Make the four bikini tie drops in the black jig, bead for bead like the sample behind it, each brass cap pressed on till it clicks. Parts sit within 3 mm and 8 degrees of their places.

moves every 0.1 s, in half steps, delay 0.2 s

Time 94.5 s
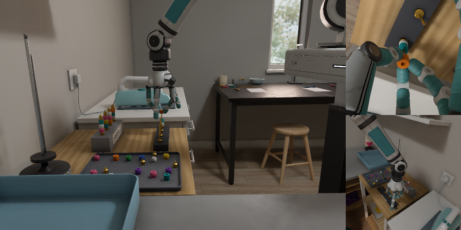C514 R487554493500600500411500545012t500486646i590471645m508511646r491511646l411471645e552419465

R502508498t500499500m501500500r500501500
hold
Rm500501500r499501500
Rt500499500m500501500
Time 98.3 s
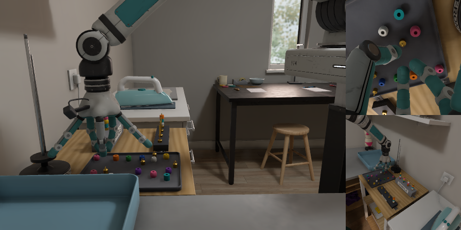C514 R454559407500600500476500597018t500482647i613463629m510513647r490514647l389464631e536438422

R502544502
R502540502
R502528502t500502500m499499500r502498500l498499498
R502516502t500506500m497496500r504495500
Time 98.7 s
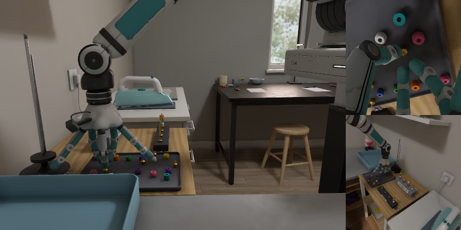C514 R454568407500600500476500597018t500482647i613463629m510513647r490514647l389464631e534444422

R502508500
Rt500502499m499499499r502498499l499500499
Rt500505497i498501502m497496498r503496497l502501502
Ri495502504l504502504
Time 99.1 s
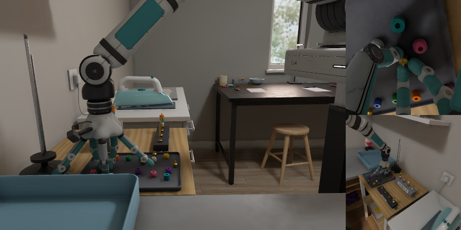C514 R454573407500600500476500597011t500487647i613463629m508511647r492511647l387463629e533447422

Ri494502505l505502504
Ri494502505l505501504
Ri494502505
R501498504i494502505l505501504
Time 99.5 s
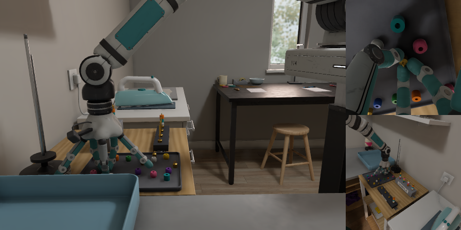C514 R454573407500600500476500597008t500488646i608465633m507510646r493510646l391465633e533447422

R504488513498496500500
R510474524498490500500
R518448544500480502500i500500499l500501500
R526428564500472500500
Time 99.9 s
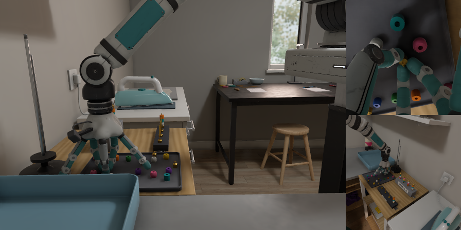C514 R454572408500600500475500597008t500488646i602467638m507510647r493510646l397466637e533446422

R532416586500464500500i500500499l499500499
R538418597500458500500i497501502l501500501
R541434602500456500500
R541456604500456498500
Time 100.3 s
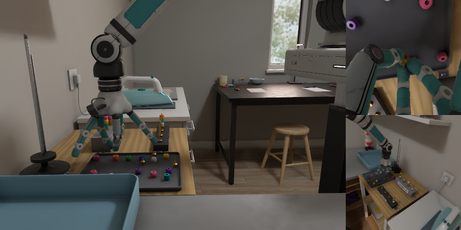C514 R459559421500600500456500590008t500488646i601467638m507510647r493510646l397467638e538431429

R539480603502456498500l499499499
R539494603502456498500
R539498603500456500500
R541498604500454500500
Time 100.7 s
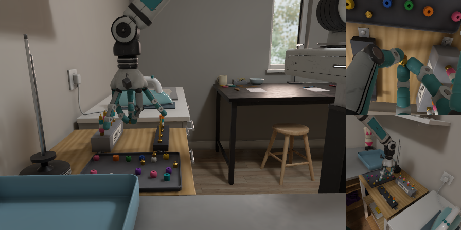C514 R468549443500600500429500570008t500488646i598468640m507510647r493510646l398467638e546420440

R541498602502454500500
R541498602502456498500
R539498601500456498500
R538498599500456500500
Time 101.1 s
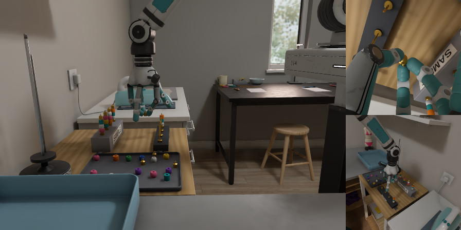C514 R476549465499600500409500542008t500488646i598468641m507510647r493510646l398467639e550416451

R534498586502462500500
R529498571502468500500
R521498549500476500500
R514498531500486500500
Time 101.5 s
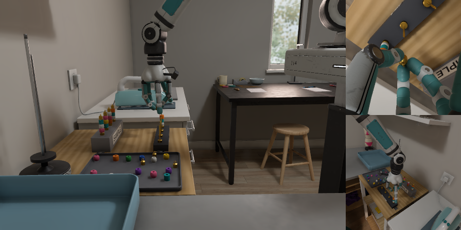C514 R484549486500600500401500512008t500488646i598468641m507510647r493510646l398467639e553415461

R508498514t500503498m497497497r501497498
hold
hold
hold
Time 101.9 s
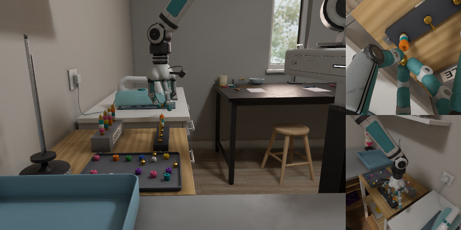C514 R487549494500600499400500500008t500488646i598468641m507510646r493510646l398467639e555416465

Rr502498499
hold
R502498498
R501498496
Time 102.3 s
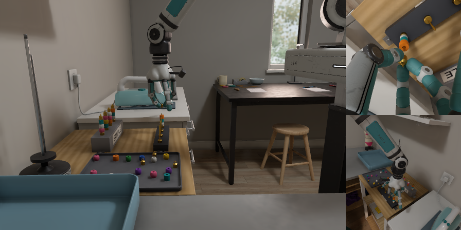C514 R487549494500600500400500500008t500487646i598468641m507509646r492509646l398467639e555416464

hold
hold
hold
R502508500
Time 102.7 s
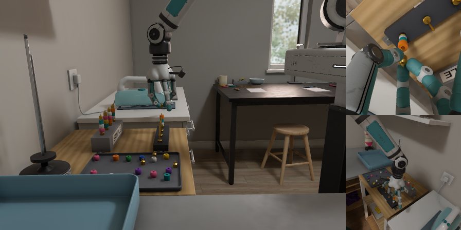C514 R487549493500600500400500500008t500487646i598468641m507510646r492510646l398467639e555415464

R504518501
R502520500
R502518498
R502514498
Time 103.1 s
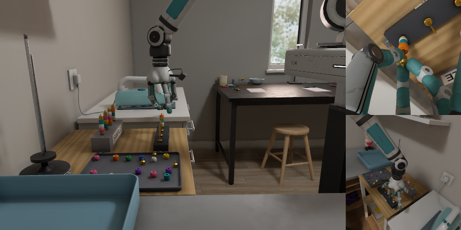C514 R487551494500600500400500500008t500487646i598468641m507510646r492510646l398467639e554417465

R502512498t500503499m499498499r502498499
R502508500t500501500m500499500r501499500l499500500
R502506500t500499500m500501500r499500500
Rm500501500r499501500
